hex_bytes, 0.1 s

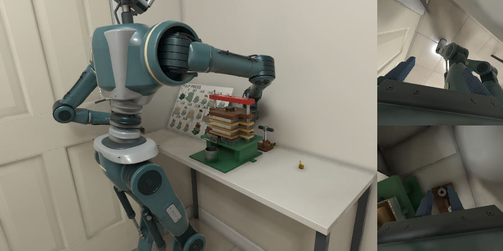R 245 416 1152, -19 96 23, 85 4 53, 34. L -299 523 1143, 4 99 -10, 83 -9 -55, 110. Base. Camera 1239, -2 30 95, 100 7 0

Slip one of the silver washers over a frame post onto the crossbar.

7E58038508157FE7EEB1E800800800800800800000800800800
